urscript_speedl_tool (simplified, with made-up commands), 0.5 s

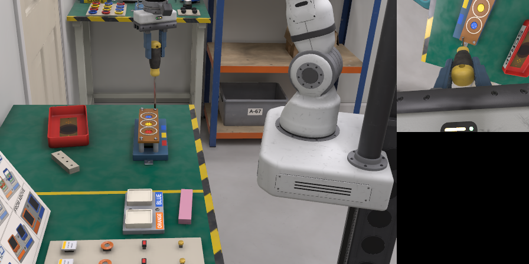R -105 460 1397, 0 100 0, -87 0 -49, 31. Base. Camera 691, 2 45 89, 100 -4 0

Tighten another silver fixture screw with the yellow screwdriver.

speedl(in_tool([0.003, 0.006, 0.000, 0.01, -0.01, -2.15]), a=5)
rq_move(254)
set_base([0.000, 0.000, 0.000])
